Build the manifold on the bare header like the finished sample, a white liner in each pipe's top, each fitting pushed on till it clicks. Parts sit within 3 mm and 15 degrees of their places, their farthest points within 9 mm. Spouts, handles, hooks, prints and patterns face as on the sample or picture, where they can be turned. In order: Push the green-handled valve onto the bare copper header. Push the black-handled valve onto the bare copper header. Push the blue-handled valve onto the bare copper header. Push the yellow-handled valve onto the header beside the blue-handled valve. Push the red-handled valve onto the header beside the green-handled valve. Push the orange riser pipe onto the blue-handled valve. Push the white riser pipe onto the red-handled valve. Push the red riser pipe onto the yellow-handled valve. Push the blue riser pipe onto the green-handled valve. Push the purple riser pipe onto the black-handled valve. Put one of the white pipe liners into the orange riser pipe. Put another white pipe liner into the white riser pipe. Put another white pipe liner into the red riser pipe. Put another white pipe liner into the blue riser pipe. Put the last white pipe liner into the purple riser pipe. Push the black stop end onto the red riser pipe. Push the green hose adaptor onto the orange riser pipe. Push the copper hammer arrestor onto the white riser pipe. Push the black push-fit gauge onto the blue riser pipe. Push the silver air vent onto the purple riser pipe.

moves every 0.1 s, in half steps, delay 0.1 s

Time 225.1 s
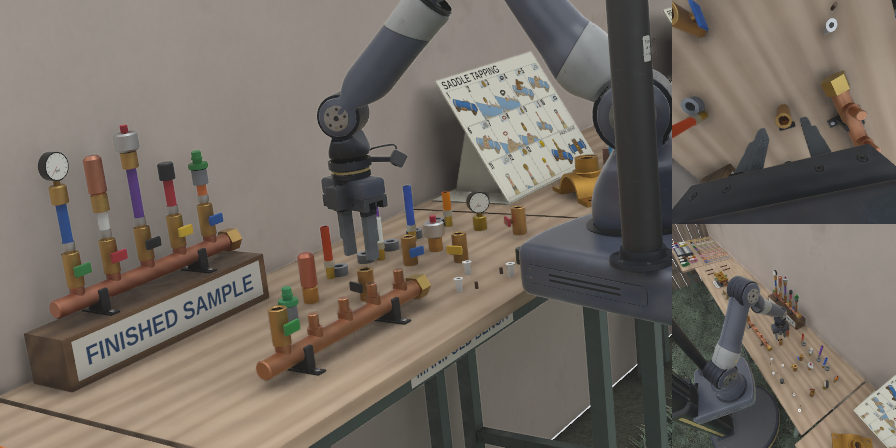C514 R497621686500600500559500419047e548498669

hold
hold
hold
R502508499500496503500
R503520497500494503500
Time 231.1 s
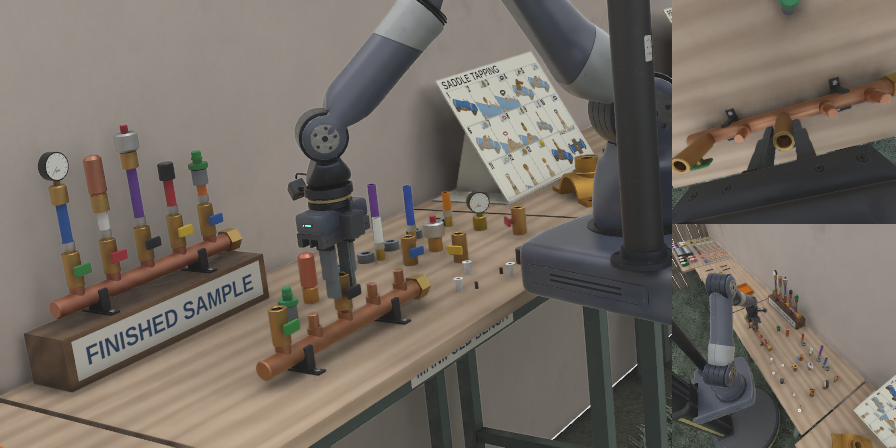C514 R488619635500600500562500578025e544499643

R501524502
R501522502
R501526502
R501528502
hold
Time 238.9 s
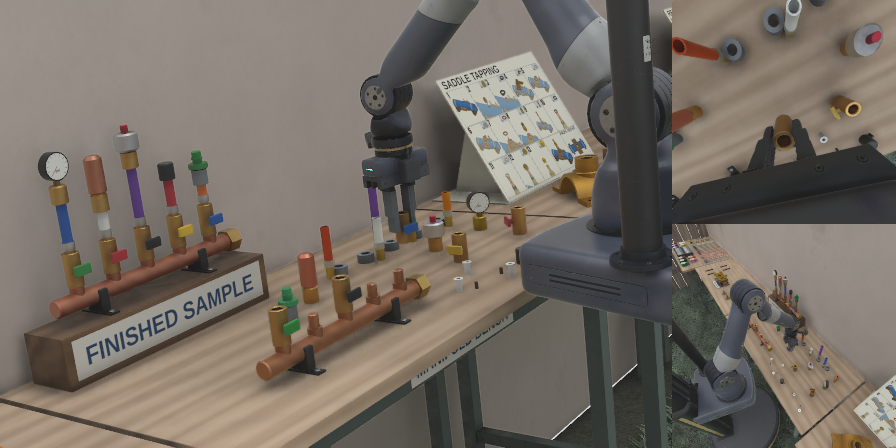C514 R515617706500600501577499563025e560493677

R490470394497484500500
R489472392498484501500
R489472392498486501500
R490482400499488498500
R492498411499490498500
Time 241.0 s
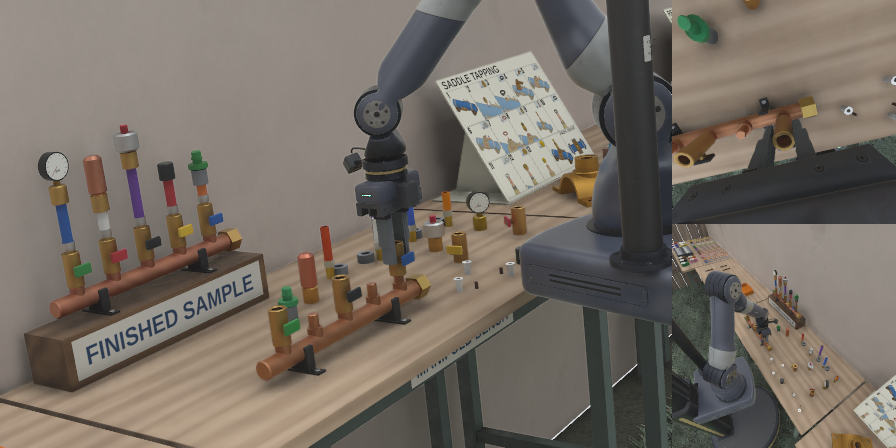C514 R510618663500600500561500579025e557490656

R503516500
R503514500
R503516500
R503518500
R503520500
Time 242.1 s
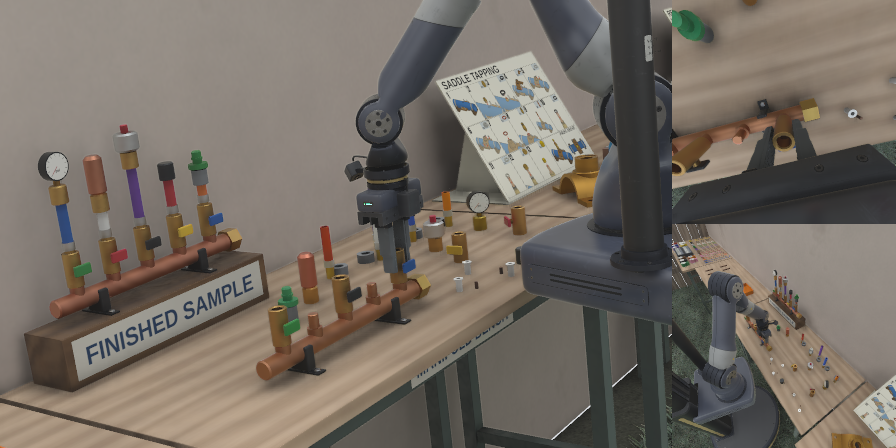C514 R510621663499600500561500579026e554491657

R503528500
R503512500
R503500500
R503498500
hold
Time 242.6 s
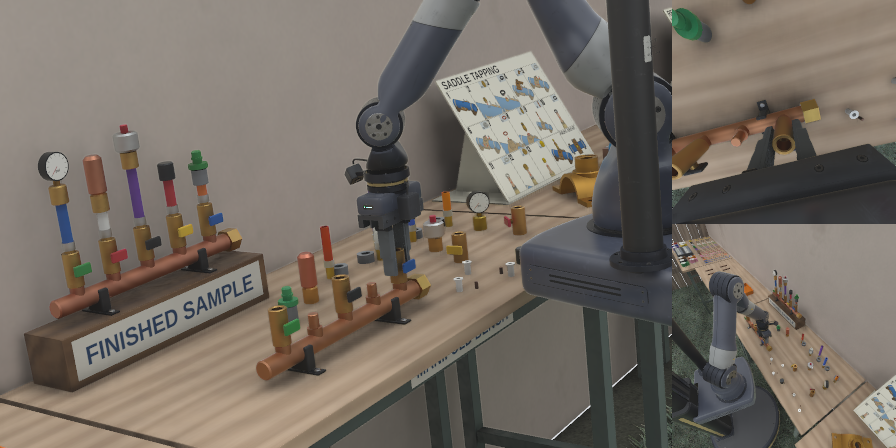C514 R510622663499600500561500579026e554492657

hold
R503498500500500500522
hold
hold
hold
hold
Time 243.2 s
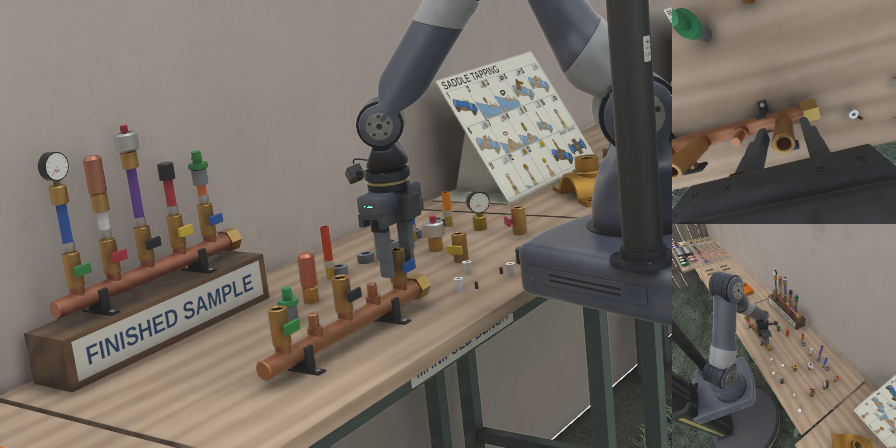C514 R510622663499600500561500579048e554492657

hold
R502486499
R502464499
R505446506500504500500
R510436518500512500500
R519444539500524500500
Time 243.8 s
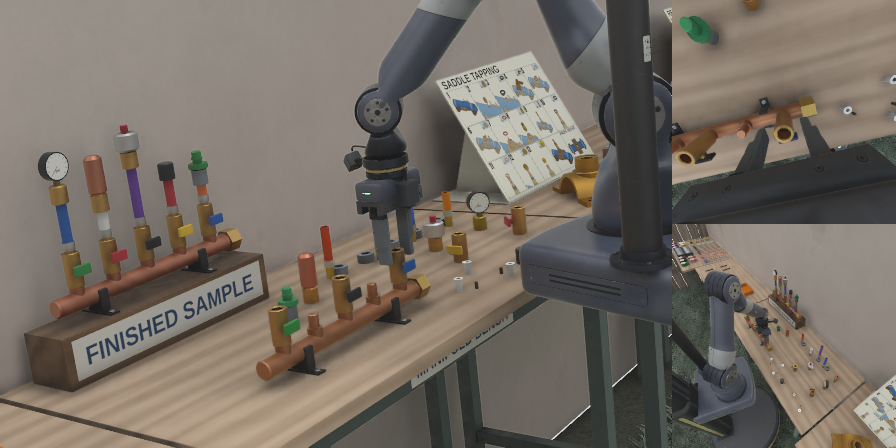C514 R510615663499600500562500579048e560489656

R532468567499538498500
R541492585499550498500
R546506594500560500500
R546512594503568500500
R546516594502572499500
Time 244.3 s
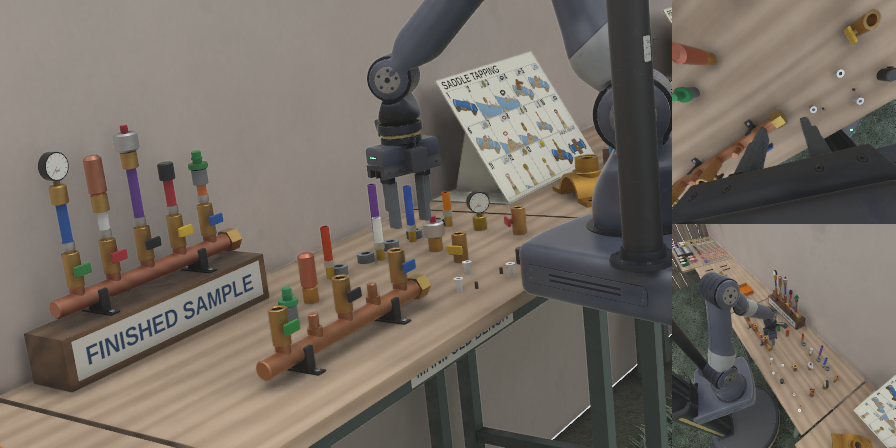C514 R519608681500600499587501549048e569485663

R548516596502572499500
R548516596502572499500
R548516596503572500500
R548520596503568500500
R543526587500556500500
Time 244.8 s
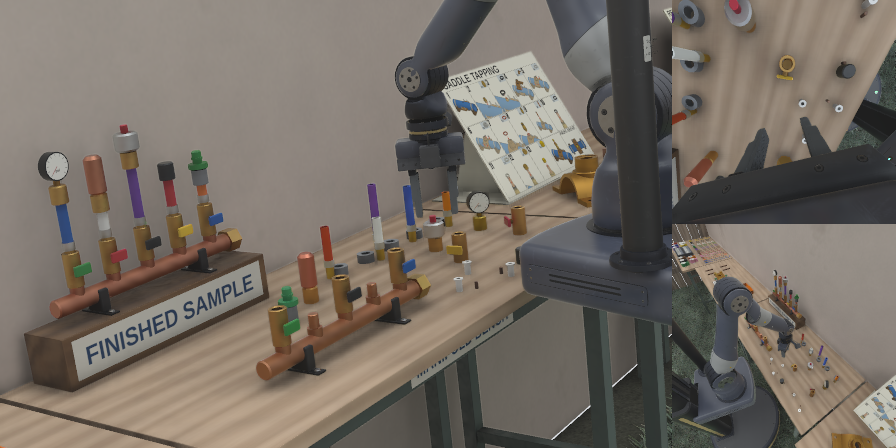C514 R532612707500600500598500482048e571487675

R536534572500544500500
R525538549502532499500
R514534527503520500500
R506524511503510500500
hold
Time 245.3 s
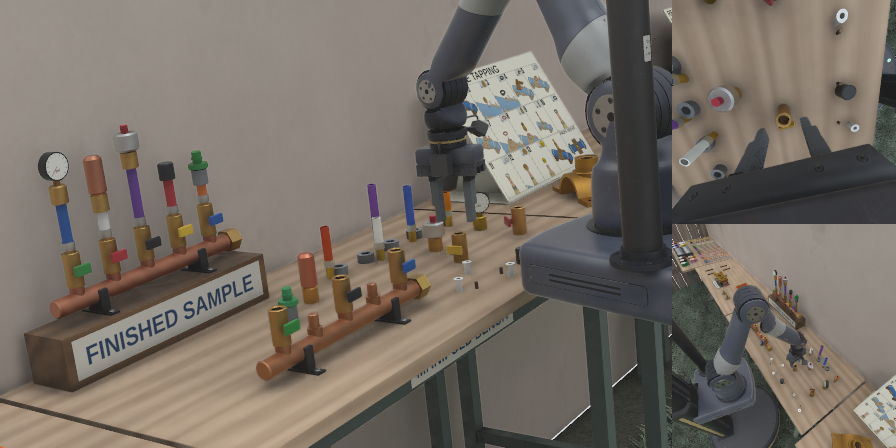C514 R540621724500600500585500447048e570492688

hold
hold
hold
hold
R502510499
R500522497
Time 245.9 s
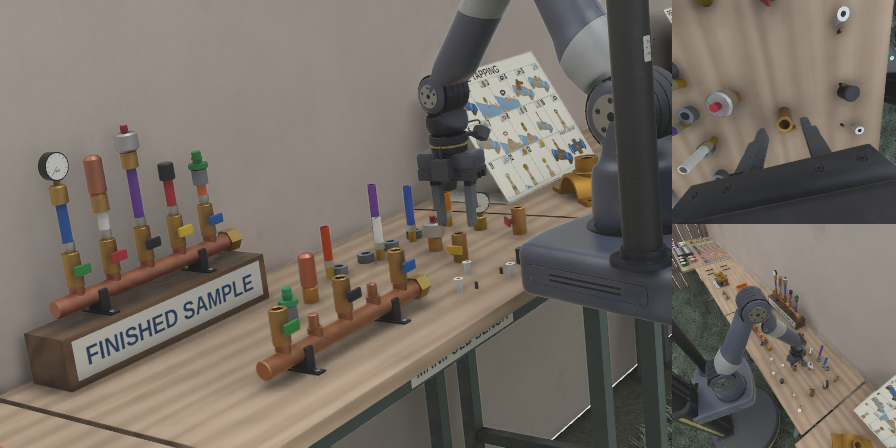C514 R540622724500600501584500446048e569493689

R500528497
R502530499
R503530500
R502528499
R502522499
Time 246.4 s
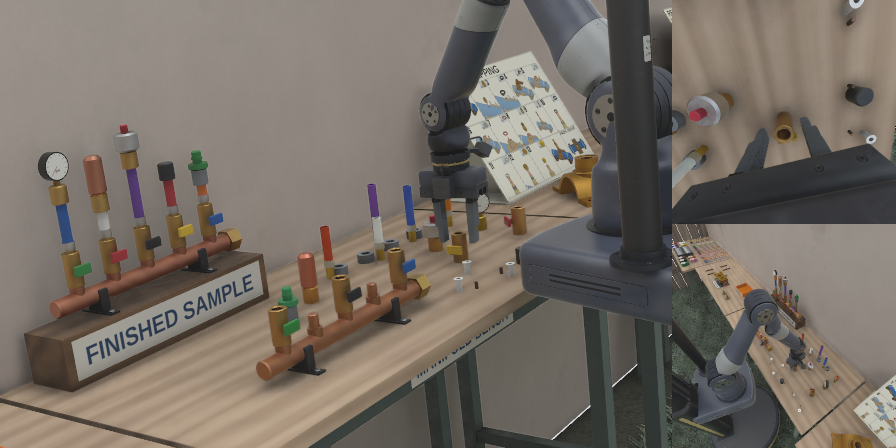C514 R540631724500600501584500446048e565497693

R502512499
R501506502
hold
R502498499
hold
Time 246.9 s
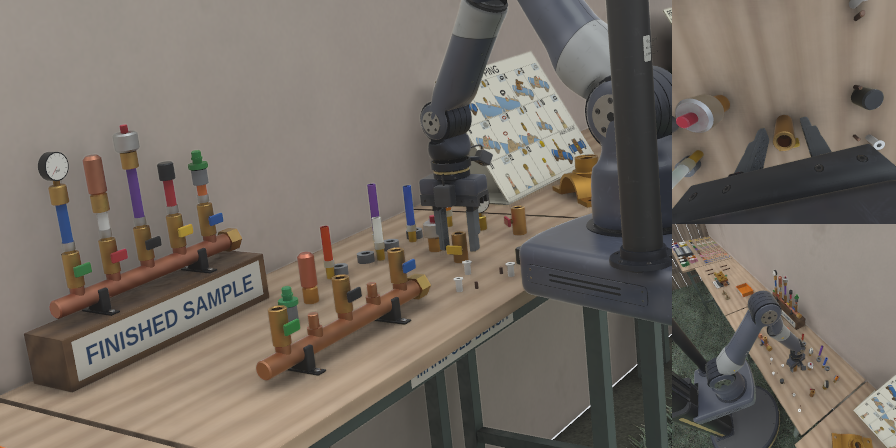C514 R540633724500600501584500446048e564499695

hold
hold
R501500502498500501460
R501500502498500501460
R502498499500500500460
R502498499500500500467
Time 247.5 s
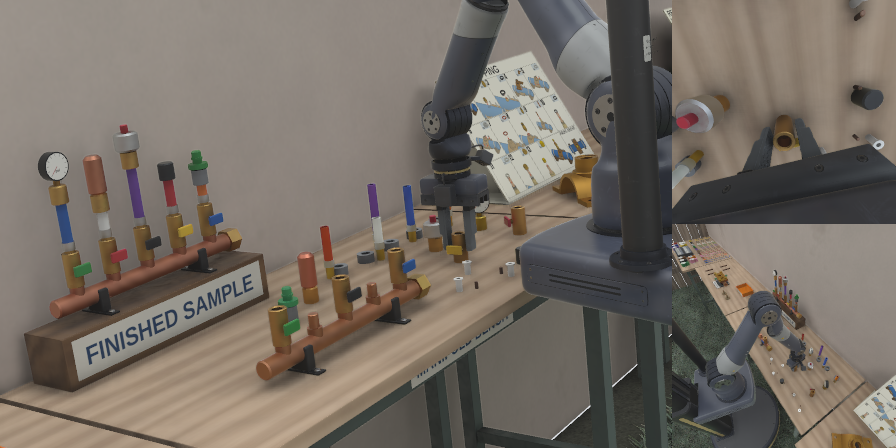C514 R540633724500600500584500446029e564499696

hold
hold
R500486497500498500500
R499462496500496500500
R490440482500488500500
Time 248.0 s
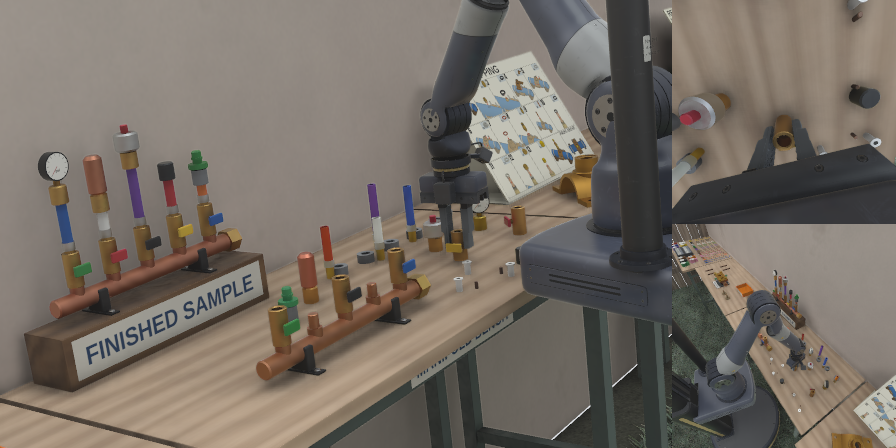C514 R540631723500600500584500446025e564498695

R478426458500476500500
R467426434500464500500
R458440421500458500500
R454452413500454500500
R453458409498450501500
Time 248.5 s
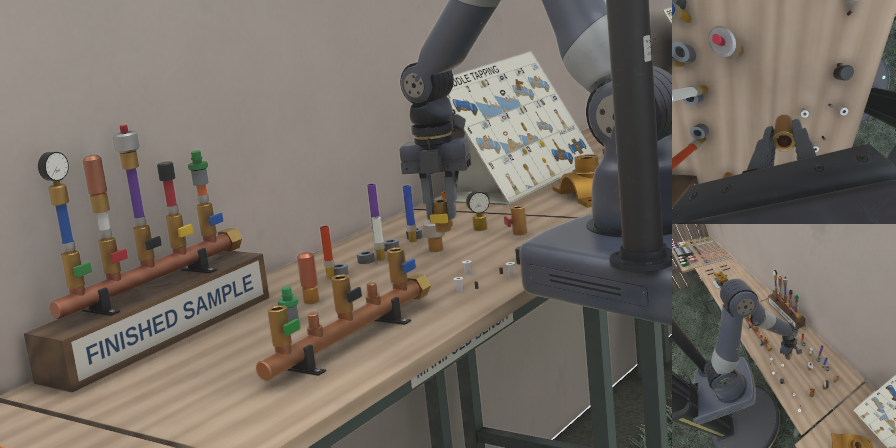C514 R531614708500600501596500474025e570488678

R452462407498446501500
R452466407498444501500
R449468407498444501500
R448468405498444501500
R450472404499444498500
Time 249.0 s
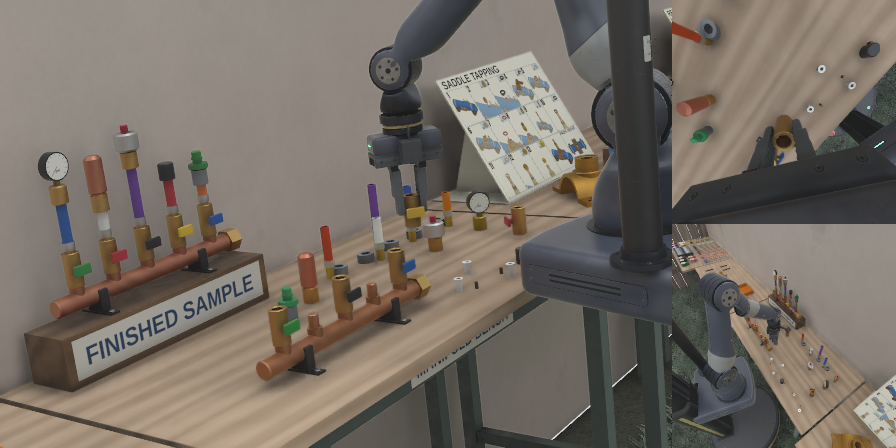C514 R517604683499600501597500525025e572484663

R450478404499444498500
R448490405498450501500
R448502403498454501500
R454522413498458501500
R465544436498468501500
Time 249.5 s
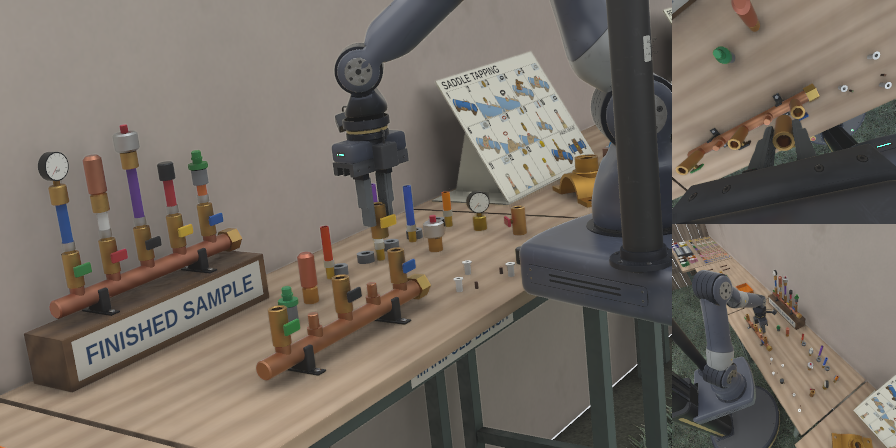C514 R503601656500600501574500567025e566485654

R479552462498478501500
R492544484498488501500
R499528496498494501500
hold
R501502502
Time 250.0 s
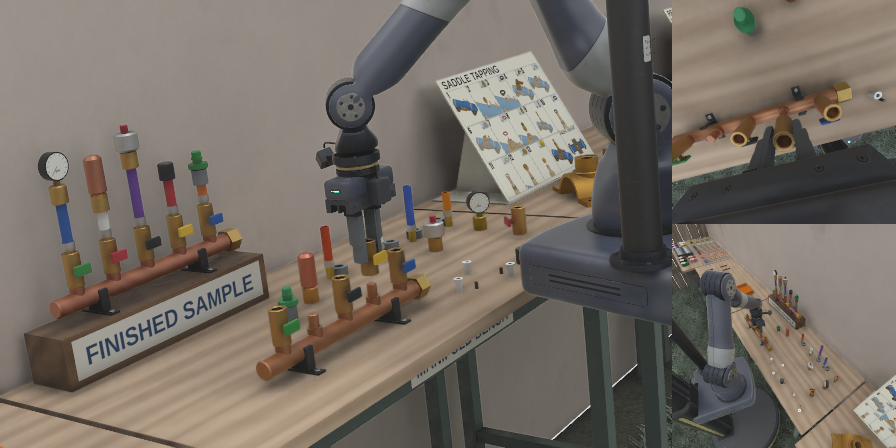C514 R499612649499600500563501578025e556490650

hold
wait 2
R501508502502498499500
R500518503
R498518501500498500500
R501512502
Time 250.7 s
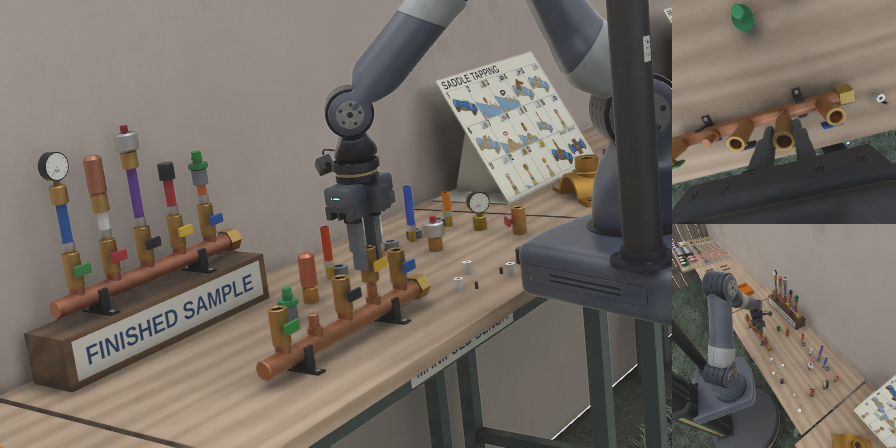C514 R499615649500600500562500578025e554492650

R503510500
R503514500
R503516500
R503516500
R503516500
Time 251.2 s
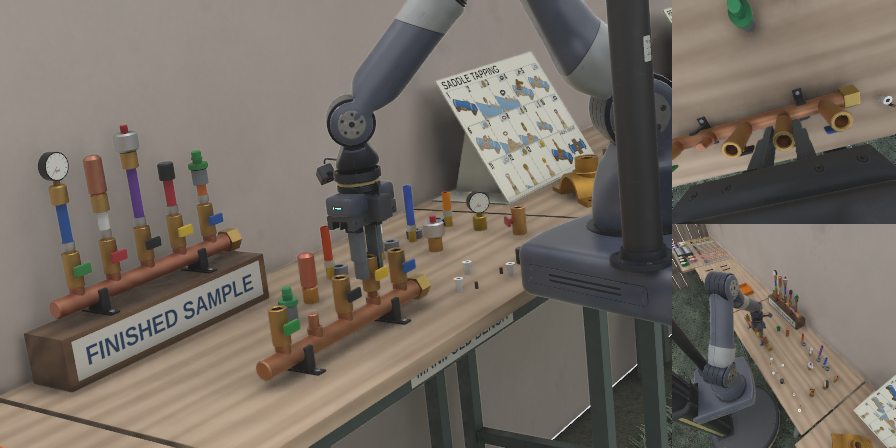C514 R499618649500600500562500578025e551493650

R503514500
R503514500
R503516500
R503520500
R503522500
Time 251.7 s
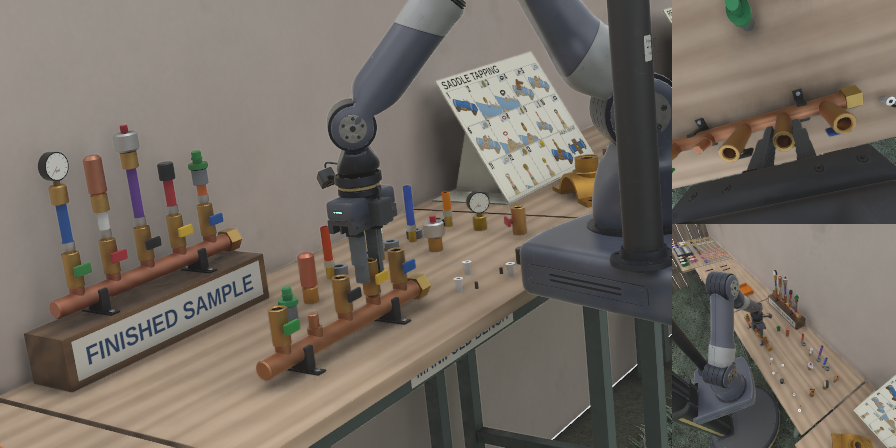C514 R499619649499600500562500578025e550494650

R503522500
R503520500
R503524500
R503526500
R503528500
